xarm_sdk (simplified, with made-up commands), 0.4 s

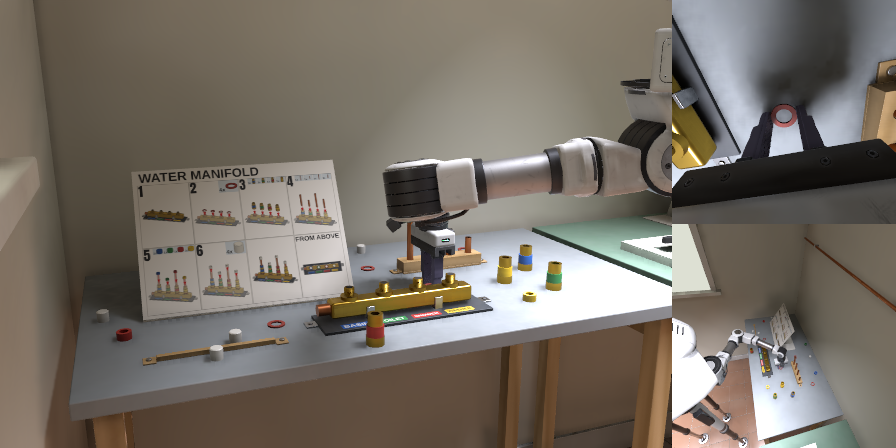R 698 -97 832, 0 0 -100, 88 -47 0, 32. Base. Camera -32 1021 1292, 65 -72 -24, -75 -66 -2
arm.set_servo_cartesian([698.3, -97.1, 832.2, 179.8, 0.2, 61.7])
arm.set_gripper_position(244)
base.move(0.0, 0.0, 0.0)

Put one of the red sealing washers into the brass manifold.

arm.set_servo_cartesian([696.1, -94.2, 857.1, 179.8, 0.2, 61.7])
arm.set_gripper_position(0)
base.move(0.0, 0.2, 0.0)
